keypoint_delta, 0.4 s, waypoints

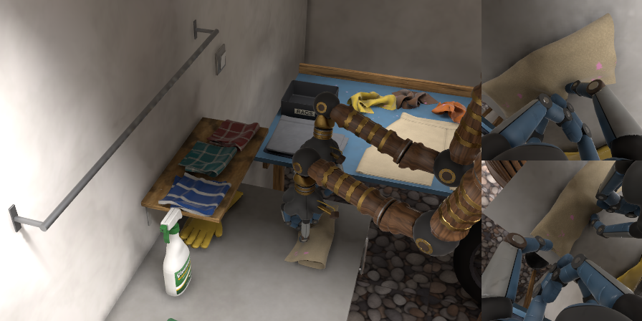R 227 1217 1505, -9 96 -26, -95 0 32, 53, tips 0 -37 175, -25 0 113, 0 35 179, 16 0 150. L 172 1269 1361, 0 100 6, 5 6 -100, 29, tips 0 23 179, -25 0 113, 0 -25 179, 16 0 150. Base. Camera 2206, -1 59 81, 100 1 0

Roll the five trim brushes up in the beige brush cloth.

Rt500500500i499500501m500500500r503500497 L500500500499499522501501478t500483497i499500501m500509500r503500497
